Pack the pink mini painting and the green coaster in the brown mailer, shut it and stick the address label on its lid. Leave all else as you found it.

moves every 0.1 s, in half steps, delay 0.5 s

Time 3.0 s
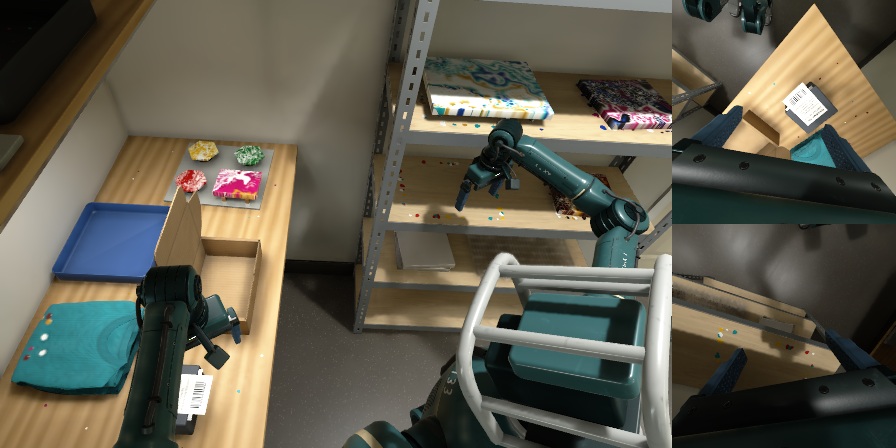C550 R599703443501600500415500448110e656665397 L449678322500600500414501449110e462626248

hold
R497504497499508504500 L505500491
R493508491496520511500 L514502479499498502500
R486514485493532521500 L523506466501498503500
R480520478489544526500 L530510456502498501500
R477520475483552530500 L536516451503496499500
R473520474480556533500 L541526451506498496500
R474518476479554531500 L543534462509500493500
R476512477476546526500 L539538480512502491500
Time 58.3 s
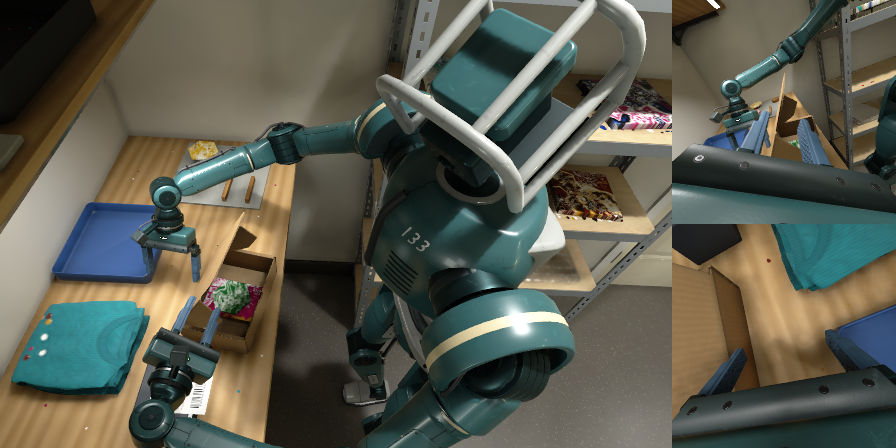C550 R409727389498591458402506518110e475666448 L444680346513509599584552485040e510684276

R511500504 L504494550498502495500
R504500501 L507498551
L508498543
L506498536
L504500518
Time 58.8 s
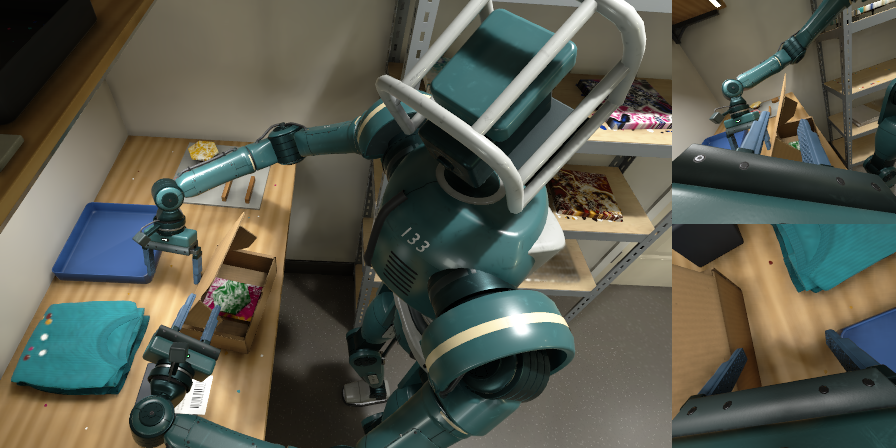C550 R410727389497590457402506519110e476666449 L444679349513509599585550484040e509684276

hold
hold
L500500500500500500460
hold
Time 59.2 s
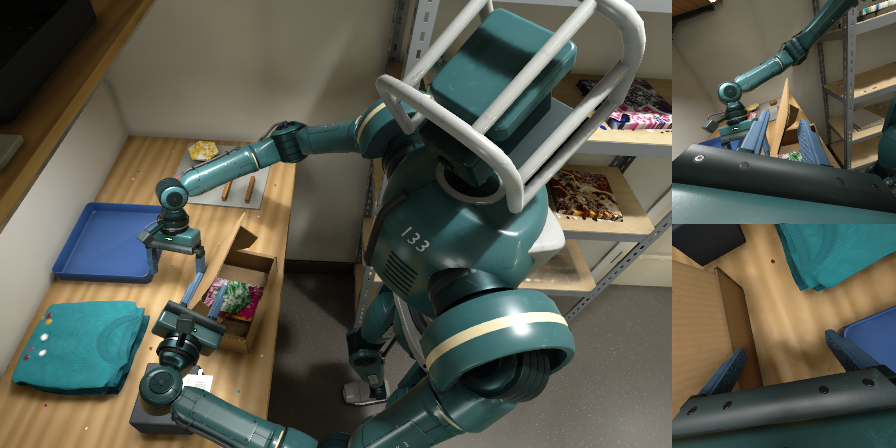C550 R411727389496590457402505519110e477667450 L445679359514510599586548483040e508684281

hold
hold
hold
hold
hold
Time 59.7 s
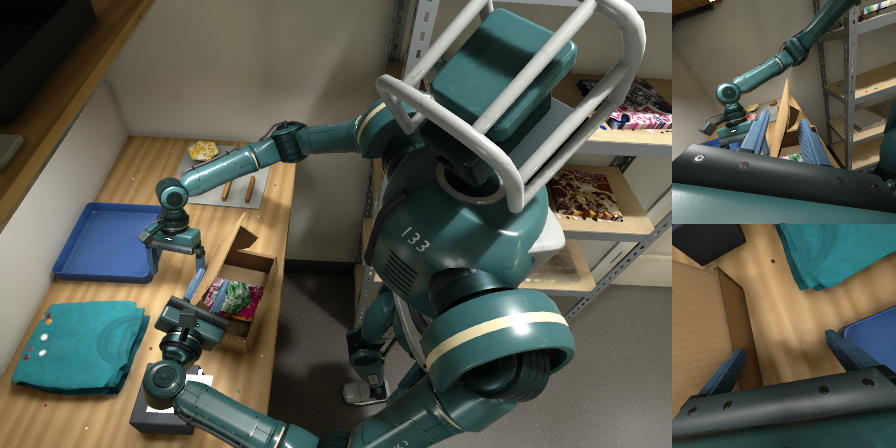C550 R411727389496590457402505519110e477667450 L445679361514510599586548483040e508685282

hold
hold
hold
L507504498501500504500
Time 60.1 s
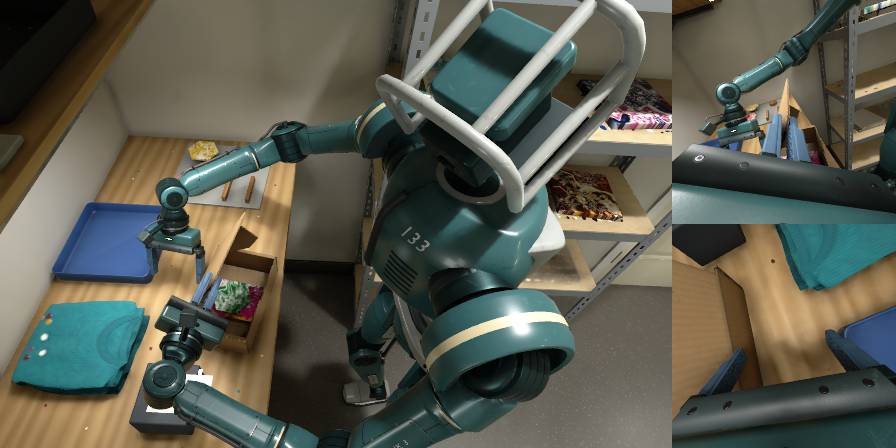C550 R411727389496590457402505519110e477667450 L446679361514510599586548483004e508685282

L514508496503500510500
L518512496502500511500
L518512496502500511500e517510487
L518514498502502511500
L516512497502502511500
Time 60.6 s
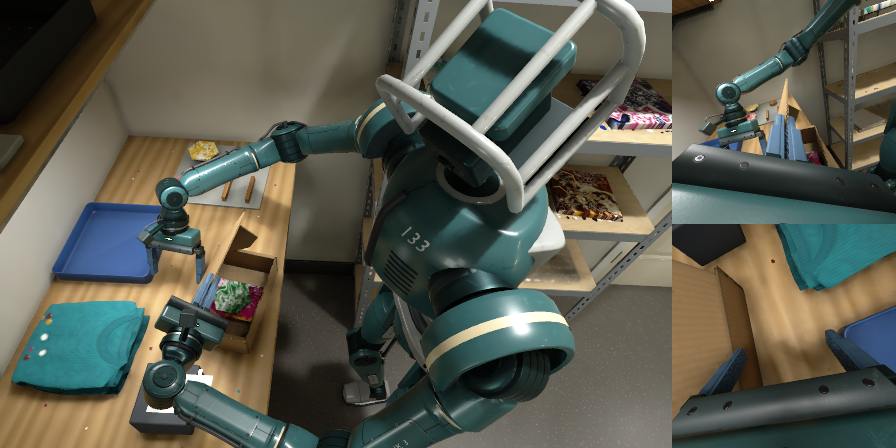C550 R411727389496590457402505519110e477667450 L446679361514510599586549483002e508685282

L509508499
L503504499
L500502500
hold
